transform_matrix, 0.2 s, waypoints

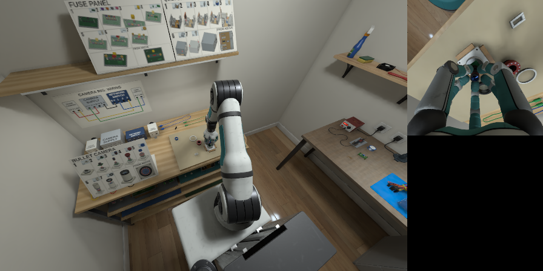R 558 -183 87, 0 0 -100, 100 -10 0, 23, tips 0 -20 146, 19 -6 146, 12 16 147, -11 16 147, -19 -6 147. Base. Camera 11 151 952, 56 -28 -78, -45 -89 0
matrix: 0.099 0.995 0.002 0.558 0.995 -0.099 0.000 -0.183 0.001 0.002 -1.000 0.087; gripper: 0.023; thumb: 0.000 -0.020 0.146; index: 0.019 -0.006 0.146; middle: 0.012 0.016 0.147; ring: -0.011 0.016 0.147; little: -0.019 -0.006 0.147
base: 0.000 0.000 0.000

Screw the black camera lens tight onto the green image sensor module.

matrix: -0.367 0.930 0.000 0.558 0.930 0.367 0.001 -0.183 0.001 0.001 -1.000 0.087; middle: 0.012 0.016 0.146; ring: -0.012 0.015 0.147
